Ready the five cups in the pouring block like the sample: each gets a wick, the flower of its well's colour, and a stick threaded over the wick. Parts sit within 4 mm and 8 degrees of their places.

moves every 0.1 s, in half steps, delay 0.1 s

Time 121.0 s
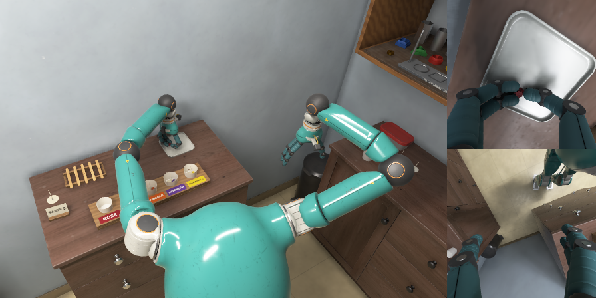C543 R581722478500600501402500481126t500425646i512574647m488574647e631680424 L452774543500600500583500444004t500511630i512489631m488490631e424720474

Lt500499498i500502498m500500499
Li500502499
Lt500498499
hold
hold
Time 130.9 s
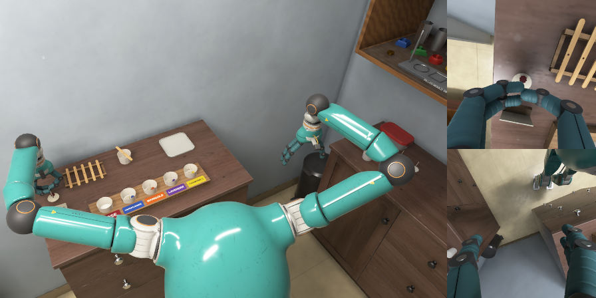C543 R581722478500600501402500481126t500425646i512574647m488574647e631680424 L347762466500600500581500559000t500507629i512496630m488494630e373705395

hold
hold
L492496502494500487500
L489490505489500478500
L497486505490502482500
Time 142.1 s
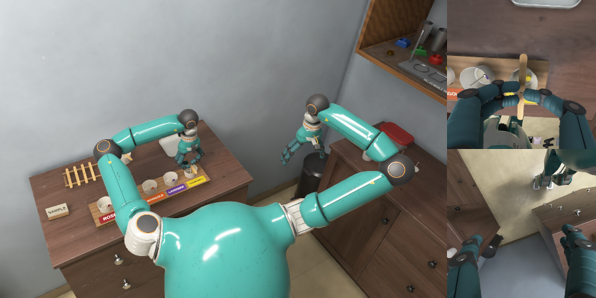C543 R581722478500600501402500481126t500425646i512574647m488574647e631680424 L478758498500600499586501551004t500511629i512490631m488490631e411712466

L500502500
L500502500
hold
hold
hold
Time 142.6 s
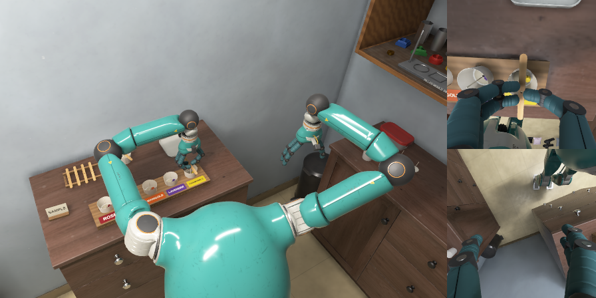C543 R581722478500600501402500481126t500425646i512574647m488574647e631680424 L478758498500600499586501551004t500511629i512490631m488490631e411712466

Lt500499500i500503498m500503499
hold
hold
hold
hold
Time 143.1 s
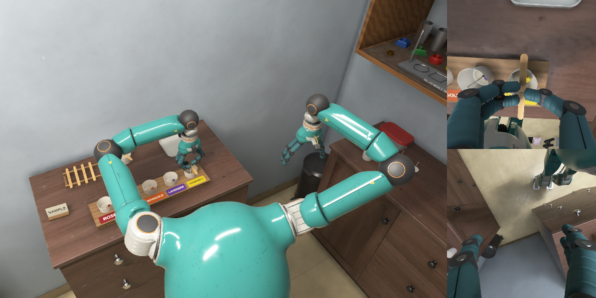C543 R581722478500600501402500481126t500425646i512574647m488574647e631680424 L478758498500600499586501551004t500512630i512490630m488491631e411712466

L500502500
L500506500
L500510500
L500514500
L502518499
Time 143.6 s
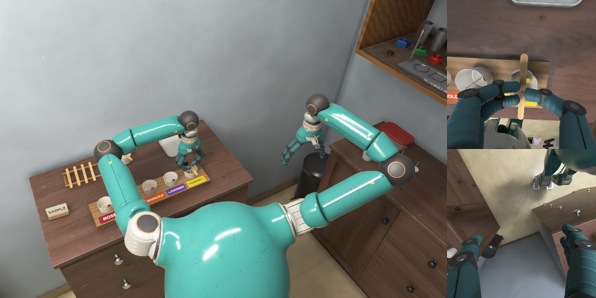C543 R581722478500600501402500481126t500425646i512574647m488574647e631680424 L478760498500600499586501551004t500512630i512490630m488491631e411713466

L501518498
L499512498i500501499m500501499
L498506501t500499500
Lt500501500i500499500m500499500
Lt500502500i500498500m500498500
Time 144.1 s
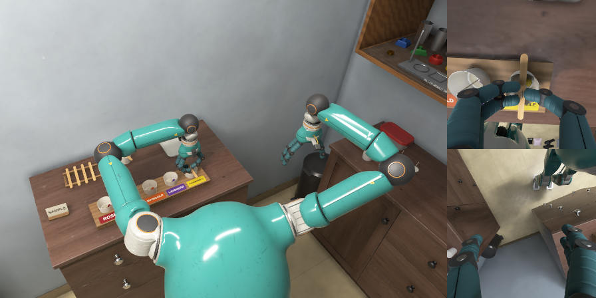C543 R581722478500600501402500481126t500425646i512574647m488574647e631680424 L478763497500600499586501551004t500512630i512490630m488491630e411715467

Lt500504499i500496500m500496500
Li500496500m500495500
Li500497501
Lt500501500i500498501
hold
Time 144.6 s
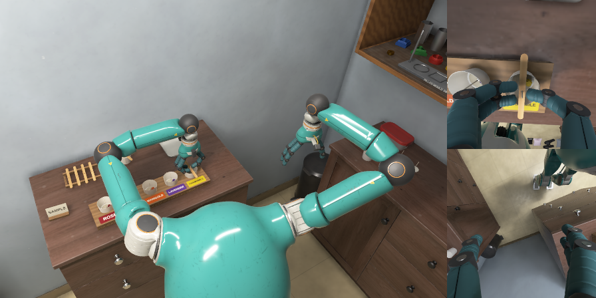C543 R581722478500600501402500481126t500425646i512574647m488574647e631680424 L478763498500600499586501551013t500516629i512486631m488485630e411715467

hold
L500486500
L496472499
L473466500
L444472500e462480472
L417486502500502500500
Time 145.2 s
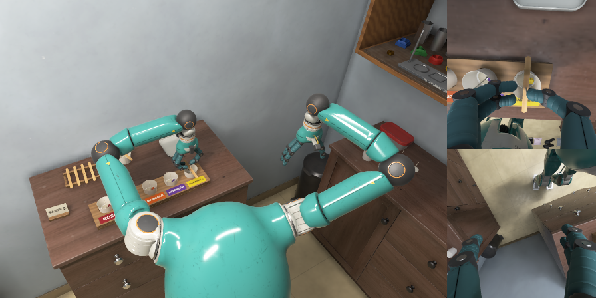C543 R581722478499600501402500481126t500425646i512574647m488574647e631680424 L472757498500600499586501551014t500516629i512486631m488485630e407711463

L400500501
L394508501
L394510501500502500500
L394512501
L394512503500502500500
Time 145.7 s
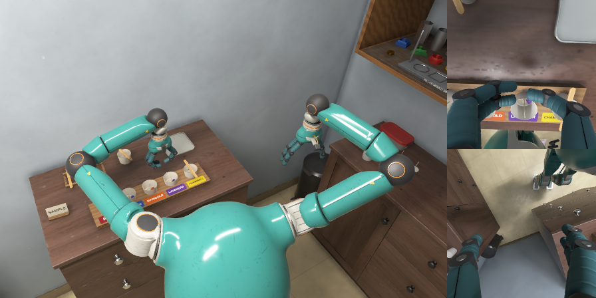C543 R581722478499600501402500481126t500425646i512574647m488574647e631680424 L447758498500600500587500549014t500516629i512486631m488485630e393713452

L394512503500502500500
L396512502
L396512500500502500500
L394512501500504500500e472498448
L394512503e477494453
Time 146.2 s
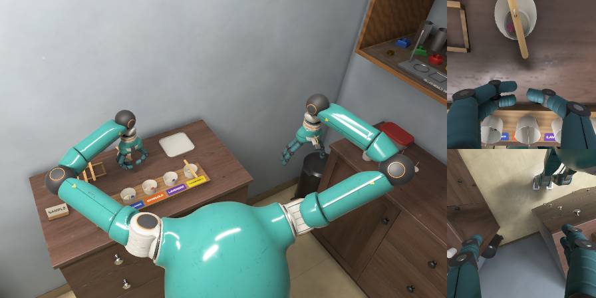C543 R581722478499600501402500481126t500425646i512574647m488574647e631680424 L415761498501600500588500547014t500516629i512486631m488485630e380714434

L396512502
L396514502501502502500
L396514502
L398512501500502500500
L408512500500502500500
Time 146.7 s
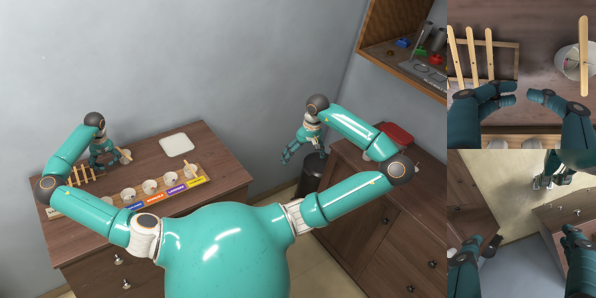C543 R581722478500600501402500481126t500425646i512574647m488574647e631680424 L387765499500600499589500546014t500516629i512486631m488485630e376715426

L434508501
L459506502
L482502501
hold
L500500500
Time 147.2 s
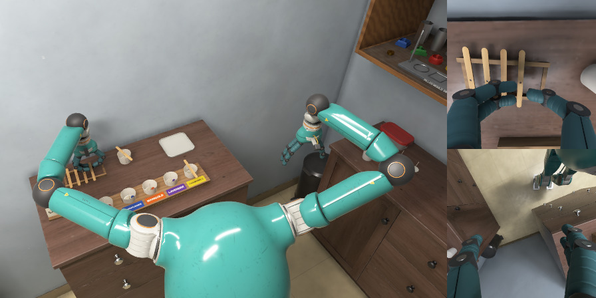C543 R581722478500600501402500481126t500425646i512574647m488574647e631680424 L377766499500600500589500545014t500516629i512486631m488485630e376715425

hold
L500502500
L497514503
L495526506
L497528503
L498522501
L500516500
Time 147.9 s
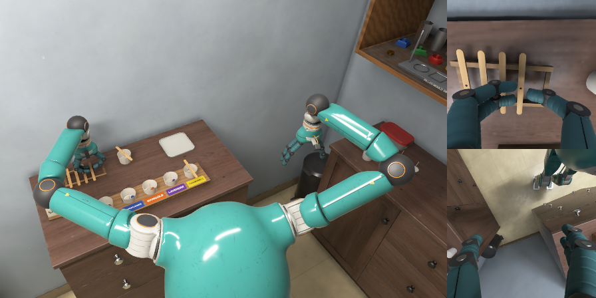C543 R581722478500600501402500481126t500425646i512574647m488574647e631680424 L376771500500600500589500545014t500516629i512486631m488485630e376717425

L500510500
hold
hold
Lt500495500i500504500m500504500
Lt500494500i500505500m500505500
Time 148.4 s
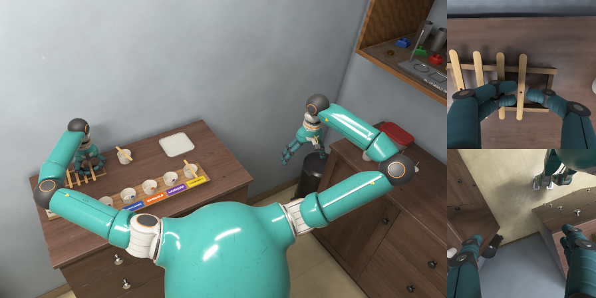C543 R581722478500600501402500481126t500425646i512574647m488574647e631680424 L376773500500600500589500545013t500516629i512486630m488485630e376718425

Li500505500
Lt500496500i500505500m500505500
Lt500501500i500501500m500501500
Lt500499498i500502498m500501499
hold
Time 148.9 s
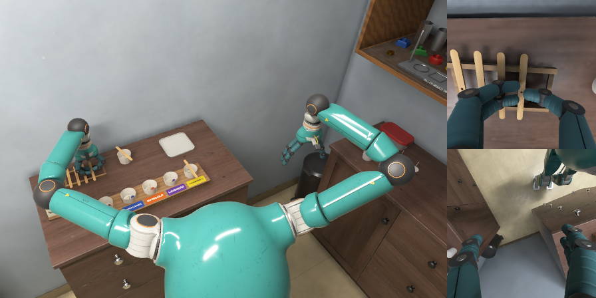C543 R581722478500600501402500481126t500425646i512574647m488574647e631680424 L376773500500600500589500545004t500511630i512490631m488490631e376717425

Lt500497498i500502499m500502499
Lt500497499
hold
hold
L502488499
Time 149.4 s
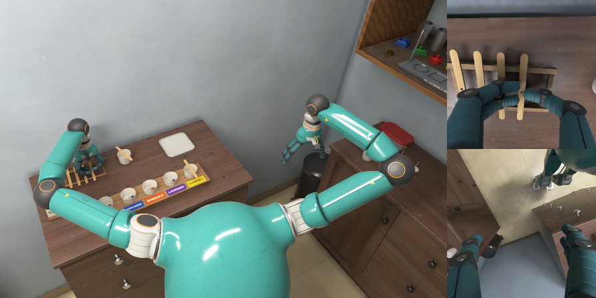C543 R581722478500600501402500481126t500425646i512574647m488574647e631680424 L376773500500600500589500545004t500511629i512490630m488490630e376718425

L508472500
L536458493
L569454486500498500500
L592458481
L602466478500498500500e504478499
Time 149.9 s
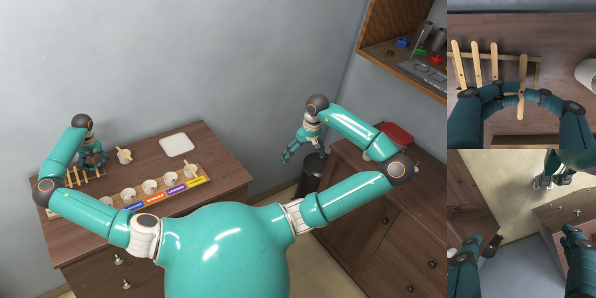C543 R581722478500600501402500481126t500425646i512574647m488574647e631680424 L386764498500600500589500546004t500511629i512490631m488490631e376714424

L606474477500496500500
L606478478
L608488478498498499500
L608484478499498498500
L608486478499496498500
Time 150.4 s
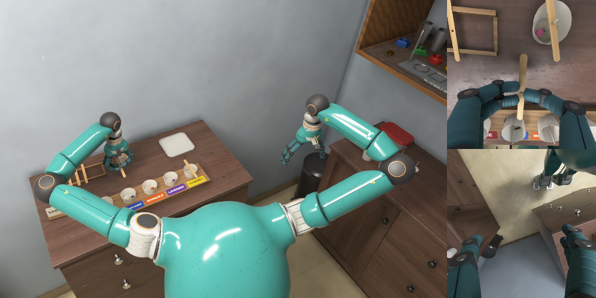C543 R581722478500600501402500481126t500425646i512574647m488574647e631679424 L415758492500600500588500548004t500511629i512490631m488490631e378711429

L608488478
L608492478500496500500e528490550
L608494478
L604496479499498498500
L595496482499498498500
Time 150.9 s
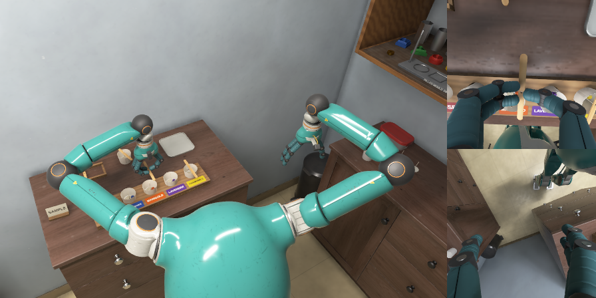C543 R581722478500600500402500481126t500425646i512574647m488574647e631680424 L441756486499600500587501550004t500511629i512490631m488490631e384710440

L569504486
L541508492500498500500
L518506497
L504502499
L500500500499500498500
